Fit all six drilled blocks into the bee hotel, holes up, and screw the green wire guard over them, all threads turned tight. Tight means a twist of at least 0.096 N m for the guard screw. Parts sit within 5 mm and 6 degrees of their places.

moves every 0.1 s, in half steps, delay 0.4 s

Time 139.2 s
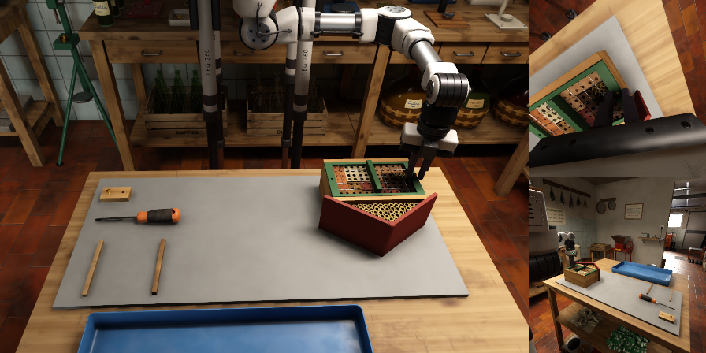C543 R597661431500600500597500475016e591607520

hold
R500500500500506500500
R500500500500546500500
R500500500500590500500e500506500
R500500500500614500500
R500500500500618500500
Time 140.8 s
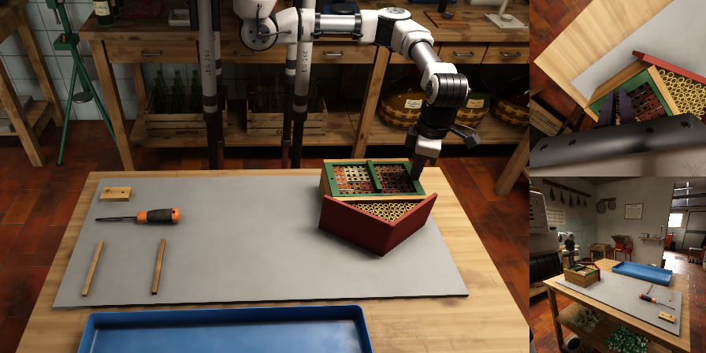C543 R597661431500600500457500410008e591608521

R500500500500620500500
R500500500499620502500e500504500
R500500500501620503500
R500500500502618501500
R500500500500620500500
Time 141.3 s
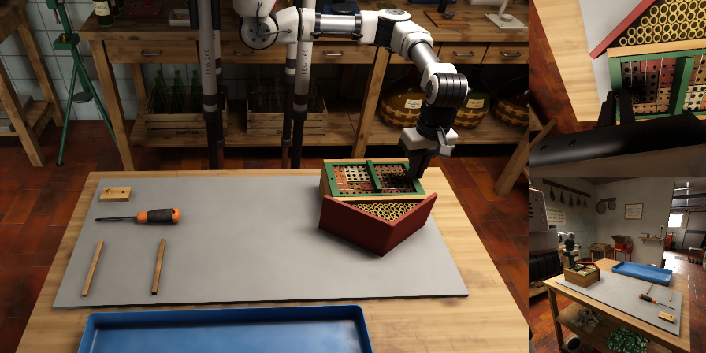C543 R597661431500600500400500491008e591609521

R500500500499620502500e501510498
R500500500499620502500
R500500500500618500500
R500500500500618500500
R500500500500620500500
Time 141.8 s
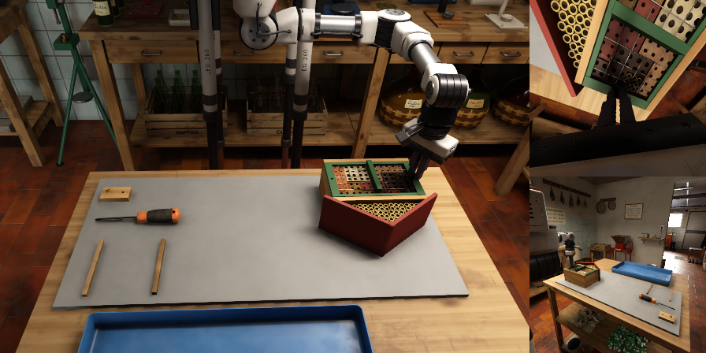C543 R597661431500600500442500582008e591609520

R500500500499620502500
R500500500499620502500
R500500500500618500500
R500500500500612500510e501506498
R500500500500572500508
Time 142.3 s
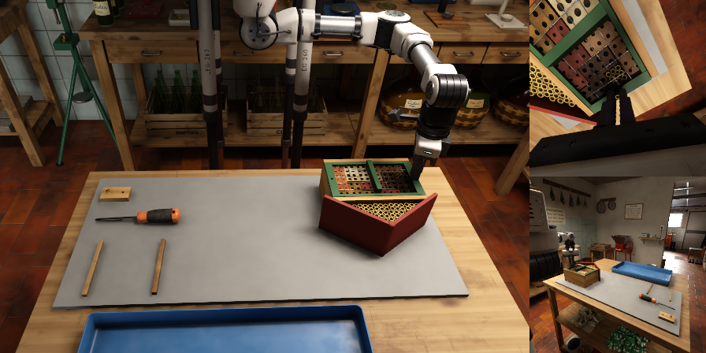C543 R597661431500600500541500591008e591610520

R500500500500530500500
hold
hold
hold
hold
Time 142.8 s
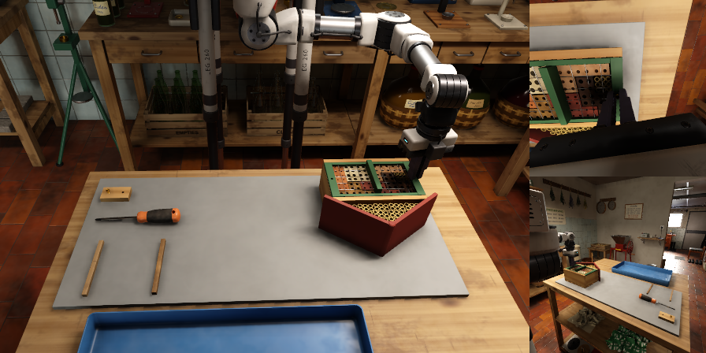C543 R597661431500600500598500522008e591610520

hold
R500500500500454500500
R500500500500408500500
R500500500500382500500
R500500500500382500500
R500500500500380500500
R500500500500380500500
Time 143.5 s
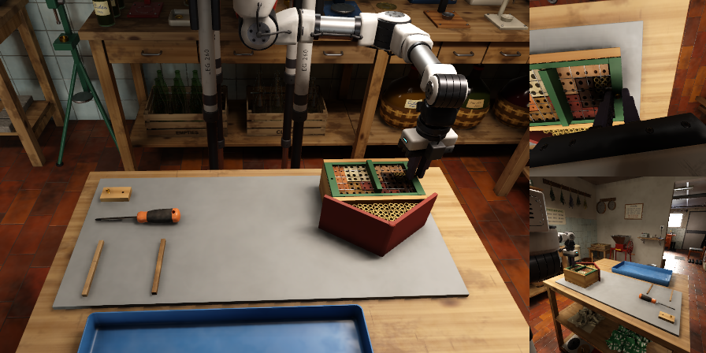C543 R597661431500600500596500529016e591610520

R500500500501380498500e501504498
R500500500501382498500
R498500499500382500500
R500500500500382500500
R500500500500380500500
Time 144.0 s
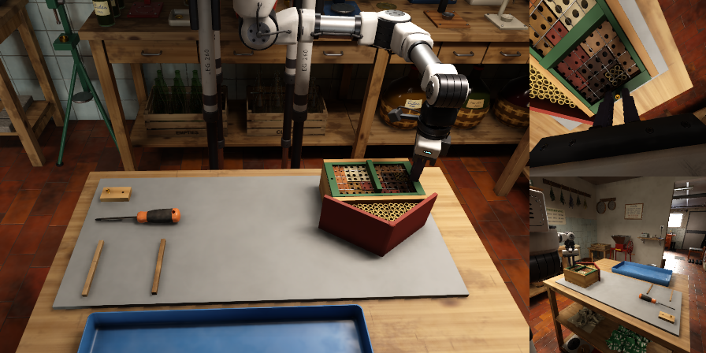C543 R597661431500600500524500597016e591609520

R501500498501380498500
R500500500501380498500
R500500500501382498500
R500500500498382499500
R500500500498380499500e501506503
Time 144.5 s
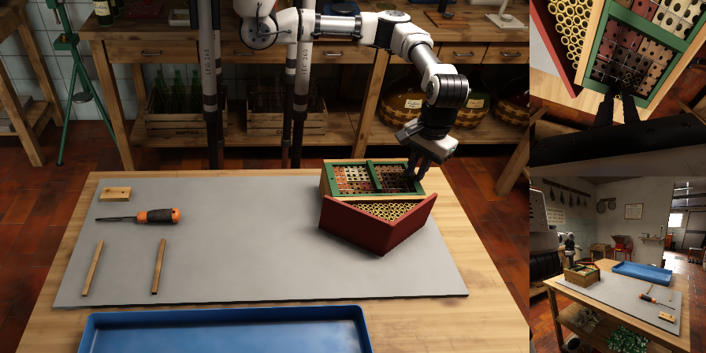C543 R597661431500600500429500570016e591610520

R500500500500380500500
R500500500500382500500
R500500500501382498500
R500498500501380498500
R500500500500380500500
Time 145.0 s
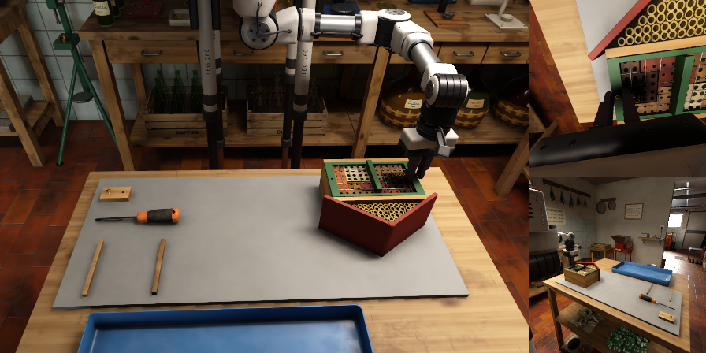C543 R597661431500600499404500473016e591609521

R500500500500380500500
R500500500500382500500
R500500500501382498500
R500500500501380498500e500504500
R500500500500380500500
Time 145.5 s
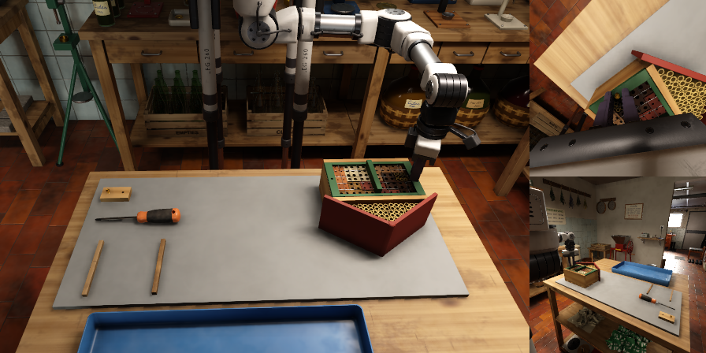C543 R597661431500600500474500403016e591609521

R500500500500382500500
R500500500500388500500
R500500500500426500500
hold
hold
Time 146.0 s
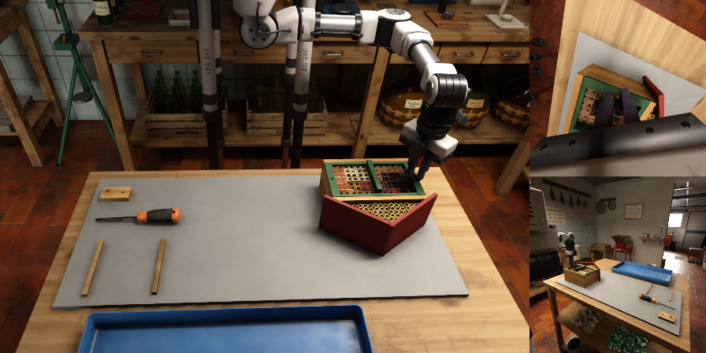C543 R597661431500600500571500429016e591609520

R500500500500500500484
hold
hold
hold
hold
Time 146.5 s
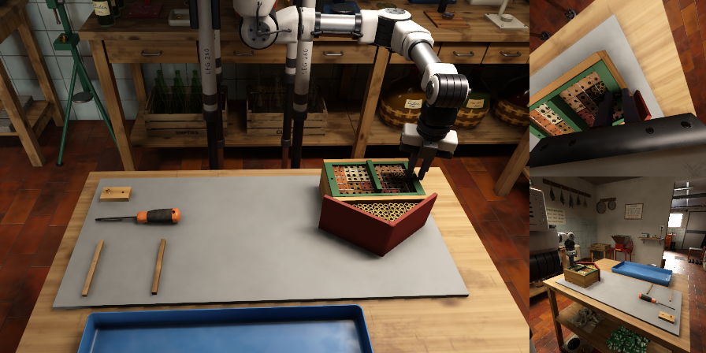C543 R597661431500600500597500475016e591608520

hold
R500500500500508500500
R500500500500546500500
R500500500500590500500
R500500500500614500500
R500500500500618500500
R500500500500618500500e500504500
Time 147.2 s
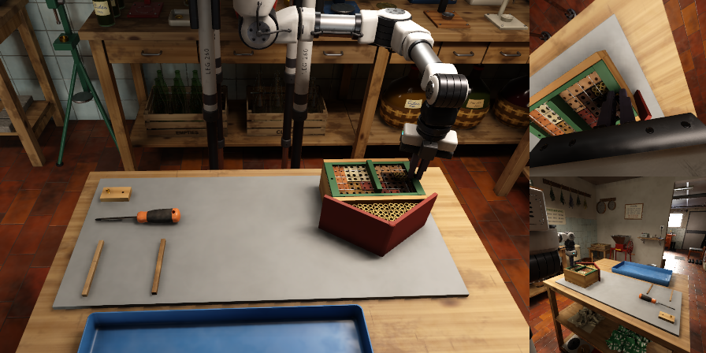C543 R597661431500600500596500473008e591608520

R500500500500620500500
R500500500500620500500
R500500500499620502500
R500500500501618503500
R500500500500618500500e501508498
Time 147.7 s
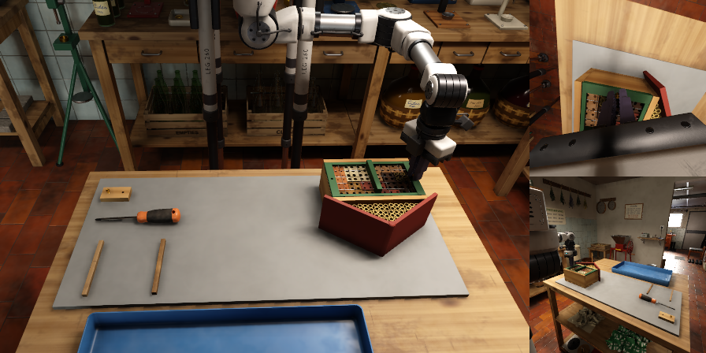C543 R597661431500600500538500408008e591608521

R500500500500620500500
R501500498500620500500
R501500498499620502500
R501500498499618502500
R501500498499618502500
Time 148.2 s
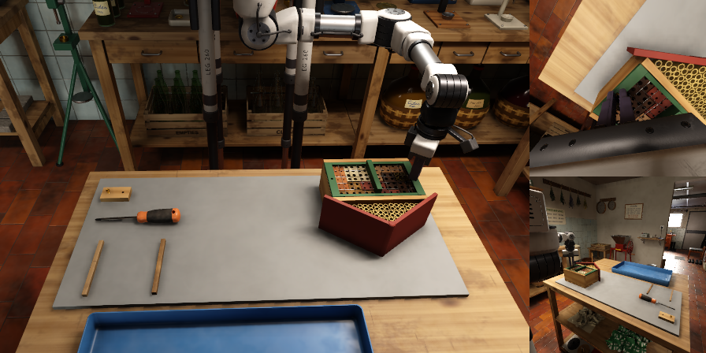C543 R597661431500600500440500420008e591609521

R500500500499620502500e500506500
R500500500499620502500
R500500500499620502500
R500500500500618500500
R498500499500618500500
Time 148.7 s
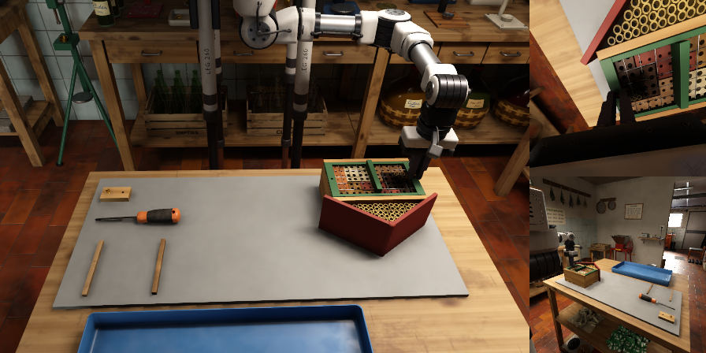C543 R597661431500600500401500512008e591609520

R498500499499620502500
R498500499499620502500
R500500500499620502500e501508498
R500500500500620500500
R500500500500620500500
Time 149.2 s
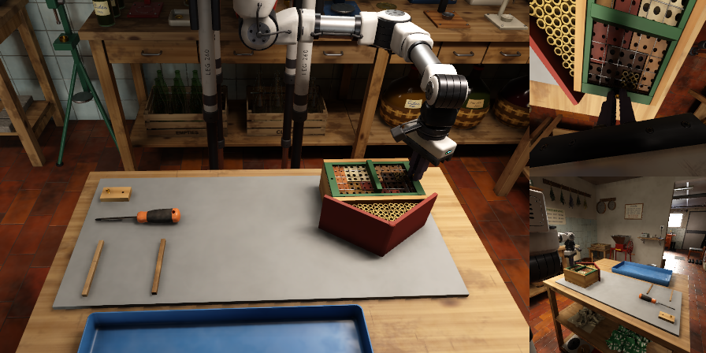C543 R597661431500600500460500592008e591609520

R500500500500618500500
R500500500502618501500
R500500500502612501510
R500500500499574502508
hold
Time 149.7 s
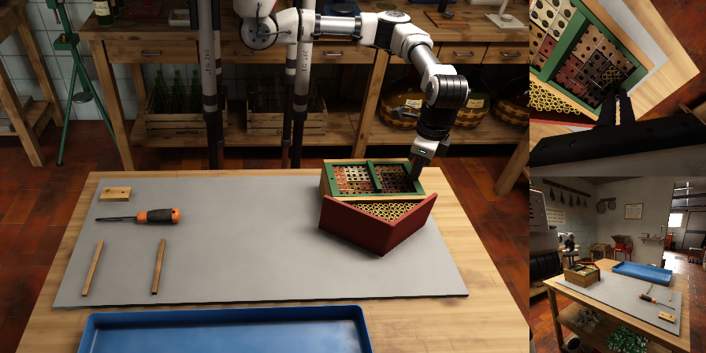C543 R597662431500600500560500580008e591610520

R500500500500504500500
hold
hold
hold
hold
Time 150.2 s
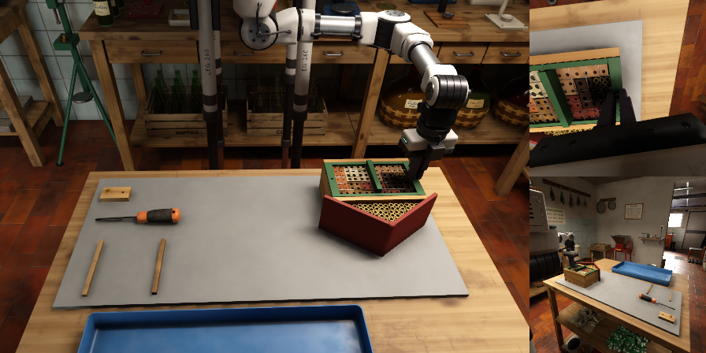C543 R597662431500600500598500519012e591610520

R500500500500454500500e501506498
R500500500500408500500
R500500500500382500500
R500500500501382498500
R500500500501382498500
R500500500501380498500
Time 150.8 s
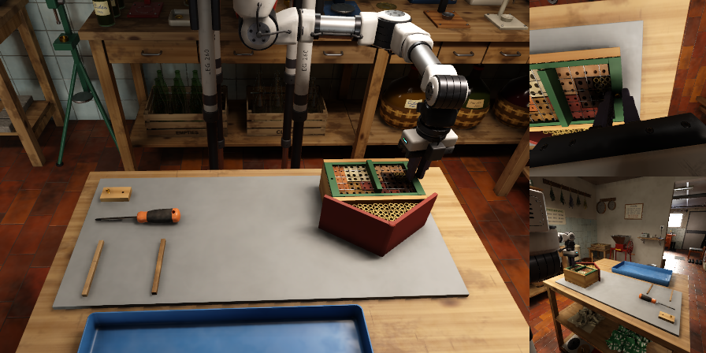C543 R597662431500600500596500529016e591610520

R500500500500380500500e501506503
R500500500500380500500
R500500500500382500500
R500500500501380498500
R500500500501380498500
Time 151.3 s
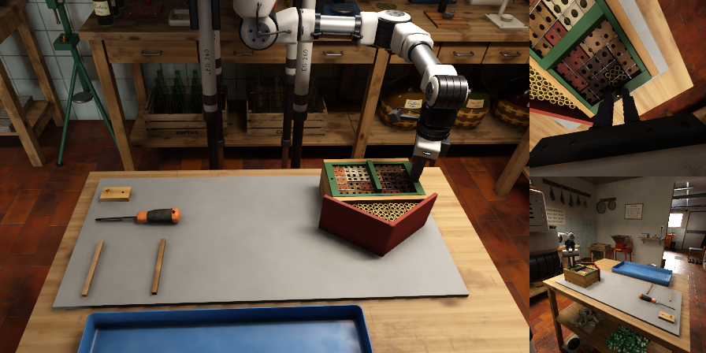C543 R597662431500600500525500597016e591609520

R500500500499380497500
R500500500498382499500
R500500500500382500500e501506503
R500500500500382500500
R500500500501380498500
